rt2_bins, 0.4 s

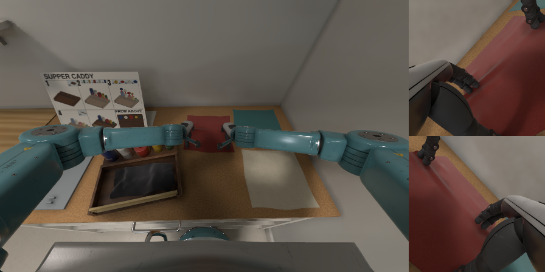R 546 -104 821, 13 3 -99, 98 13 14, 84, tips 15 -3 124, 21 96 125, 4 95 125. L 557 74 821, 14 -2 -99, -98 14 -14, 84, tips 16 3 124, 22 -96 126, 4 -96 126. Base. Head 0 52. Camera 143 0 1357, 62 0 -79, 0 -100 0

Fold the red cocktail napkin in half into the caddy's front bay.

0 129 128 135 128 129 128 25 128 129 128 128 128 128 128 128 128 128 128 135 128 129 128 28 127 128 128 128 128 128 128 128 128 128 128 128 128 128
